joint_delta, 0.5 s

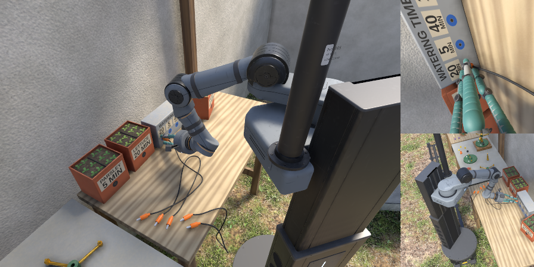R joints -47 -9 105 104 60 -113 109, 500 406 857, 78 47 -41, -4 -62 -78, 27. Torso joints 930. Base. Camera -386 442 1590, 75 -17 -63, -26 -97 -4

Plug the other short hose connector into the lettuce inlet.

R480494472597572415588504 B500500500
